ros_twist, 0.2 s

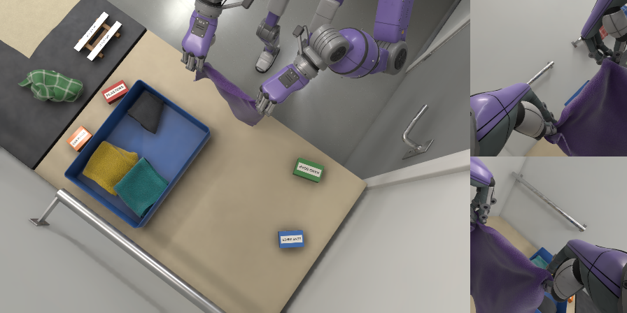R 537 -112 301, 23 0 -97, 97 7 23, 1, tips 14 44 121, 21 60 125, 3 60 125, -12 54 122. L 564 81 301, 44 -12 -89, -80 38 -45, 0, tips 16 -42 125, 22 -52 126, 3 -50 125, -12 -43 120. Base. Camera 844 153 1302, -13 -7 -99, -47 88 0

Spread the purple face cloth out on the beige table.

right_twist: {linear: {x: 0.039, y: 0.110, z: 0.038}, angular: {x: 0.04, y: -0.06, z: -0.33}}
right_gripper: {position: 0.000}
right_thumb: {thumb_x: 0.000, thumb_y: 0.000, thumb_z: 0.000}
right_index: {index_x: 0.000, index_y: 0.000, index_z: 0.000}
right_middle: {middle_x: 0.000, middle_y: 0.000, middle_z: 0.000}
right_ring: {ring_x: 0.000, ring_y: 0.000, ring_z: 0.000}
left_twist: {linear: {x: 0.040, y: 0.110, z: 0.035}, angular: {x: -0.04, y: 0.37, z: 0.49}}
left_gripper: {position: 0.000}
left_thumb: {thumb_x: 0.000, thumb_y: 0.000, thumb_z: 0.000}
left_index: {index_x: 0.000, index_y: 0.000, index_z: 0.000}
left_middle: {middle_x: 0.000, middle_y: 0.000, middle_z: 0.000}
left_ring: {ring_x: 0.000, ring_y: 0.000, ring_z: 0.000}
cmd_vel: {linear: {x: 0.000, y: 0.000}, angular: {z: 0.00}}
